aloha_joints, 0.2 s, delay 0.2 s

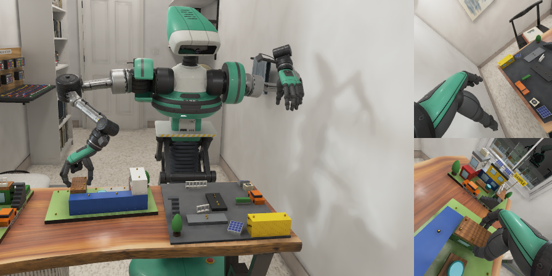R joints 75 79 -89 115 46 -94 126, 415 -434 844, 1 0 -100, 10 -99 0, 50, tips 15 14 124, 24 78 125, 7 78 126, -10 43 56, -22 42 51. L joints -37 80 80 136 89 -90 36, 360 328 1126, 0 -1 -100, -100 1 0, 96, tips 15 12 123, 21 -106 124, 4 -106 125, -13 -107 122, -28 -104 102. Torso joints 251. Base. Camera 1654 -231 1336, -95 19 -25, 19 98 5
[-0.652, 1.388, 1.400, 2.377, 1.546, -1.570, 0.622, 1.00, 0.015, 0.012, 0.123, 0.021, -0.106, 0.124, 0.004, -0.106, 0.125, -0.013, -0.107, 0.122, -0.028, -0.104, 0.102, 1.303, 1.376, -1.550, 2.012, 0.802, -1.646, 2.199, 0.52, 0.015, 0.014, 0.124, 0.024, 0.078, 0.125, 0.007, 0.078, 0.126, -0.010, 0.043, 0.056, -0.022, 0.042, 0.051, 0.251, 0.000, 0.000, 0.000]

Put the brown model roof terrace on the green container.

[-0.652, 1.388, 1.400, 2.377, 1.547, -1.570, 0.621, 1.00, 0.015, 0.012, 0.123, 0.021, -0.106, 0.124, 0.004, -0.106, 0.125, -0.013, -0.107, 0.122, -0.028, -0.104, 0.102, 1.320, 1.389, -1.530, 2.041, 0.809, -1.677, 2.183, 0.60, 0.015, 0.009, 0.124, 0.024, 0.081, 0.125, 0.007, 0.081, 0.126, -0.010, 0.043, 0.056, -0.022, 0.042, 0.051, 0.251, 0.000, 0.000, 0.000]
